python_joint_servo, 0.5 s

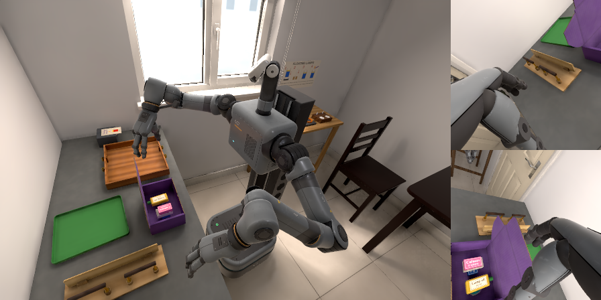R joints 58 62 -27 125 82 -86 29, 519 -103 348, -1 0 -100, 76 65 0, 96, tips 17 -11 123, 29 104 124, 6 104 125, -13 40 67. L joints 2 61 21 130 72 -88 10, 482 357 253, 0 0 -100, -94 34 0, 96, tips 17 13 122, 29 -106 123, 6 -107 125, -18 -107 121. Torso joints 615. Base. Camera 627 576 860, -45 -64 -62, -86 51 9
right.servo_j([1.020, 1.089, -0.463, 2.186, 1.424, -1.504, 0.503])
right.gripper.move(0.096)
right.move_thumb(0.017, -0.011, 0.123)
right.move_index(0.029, 0.104, 0.124)
right.move_middle(0.006, 0.104, 0.125)
right.move_ring(-0.013, 0.040, 0.067)
left.servo_j([0.037, 1.070, 0.367, 2.266, 1.265, -1.543, 0.175])
left.gripper.move(0.096)
left.move_thumb(0.017, 0.013, 0.122)
left.move_index(0.029, -0.106, 0.123)
left.move_middle(0.006, -0.107, 0.125)
left.move_ring(-0.018, -0.107, 0.121)
torso.move(0.615)
base.move(0.000, 0.000, 0.000)

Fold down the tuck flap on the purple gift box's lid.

right.servo_j([1.027, 1.083, -0.469, 2.183, 1.421, -1.506, 0.506])
left.servo_j([0.032, 1.067, 0.373, 2.266, 1.266, -1.543, 0.171])
base.move(0.000, 0.000, -0.089)
